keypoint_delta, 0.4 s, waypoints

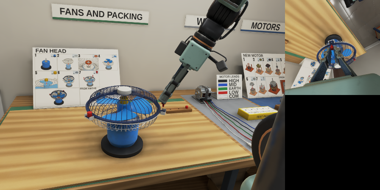R 88 227 594, -43 90 10, -23 0 -97, 12. Base. Camera 447, 3 36 93, 100 -7 0

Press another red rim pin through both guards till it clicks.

R500509500497500489502500511 B500500500
